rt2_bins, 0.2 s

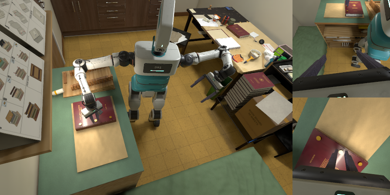R 409 -447 76, 1 1 -100, 63 -78 0, 28. L 307 293 258, 13 -58 -80, -93 -35 10, 128. Base. Camera 986 -248 1151, -58 14 -80, 8 99 12

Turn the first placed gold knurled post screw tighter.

0 130 122 141 127 129 177 198 128 128 128 128 128 128 0 128 128 128
